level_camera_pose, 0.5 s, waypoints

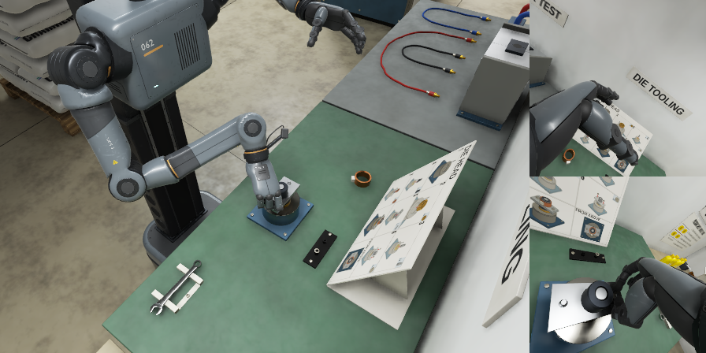R -5 826 616, 1 100 0, 26 0 -97, 0, tips 16 35 107, 25 58 108, 6 43 68, -13 40 61. L 158 473 834, 0 27 -96, -100 3 1, 96, tips 17 13 122, 29 -106 123, 6 -107 125, -18 -107 121. Base. Camera 918, -2 76 65, 100 3 0
R499706404501600500526500403000t500500500i500500500m500500500r500500500 L540618459500527404400503501096t500500500i500500500m500500500r500500500 B500500500

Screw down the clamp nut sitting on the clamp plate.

R499707403501600500579499438004t501497500i500503500m500500501 L540618458
